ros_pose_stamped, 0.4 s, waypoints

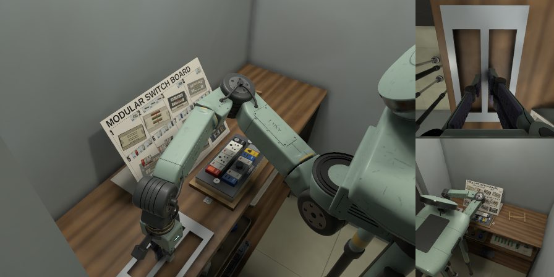R 517 262 828, 0 0 -100, 100 1 0, 13. Base. Camera 235 497 1566, 41 -60 -69, -82 -57 1
pose: {position: {x: 0.5168, y: 0.2620, z: 0.8282}, orientation: {x: 0.702, y: 0.712, z: 0.000, w: 0.001}}
gripper: {position: 0.0134}
base: {forward: 0.0000, left: 0.0000, turn_left: 0.000}

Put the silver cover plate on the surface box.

pose: {position: {x: 0.5166, y: 0.2590, z: 0.8853}, orientation: {x: 0.702, y: 0.712, z: 0.001, w: 0.001}}
gripper: {position: 0.0001}
